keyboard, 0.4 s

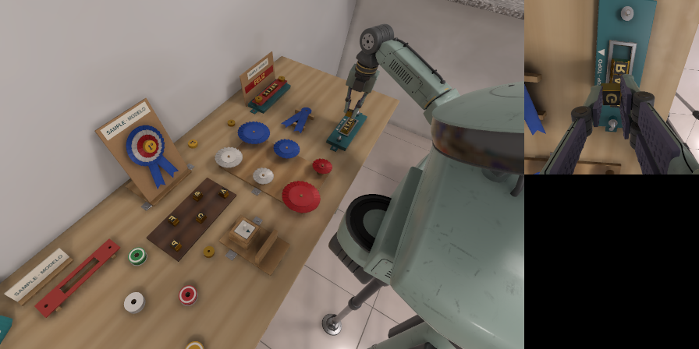R 339 630 809, -1 100 -1, 88 0 -47, 19. Base. Camera 1586, 3 78 63, 100 -4 0

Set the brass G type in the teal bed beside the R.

> d27 f29 w21 e5 x5
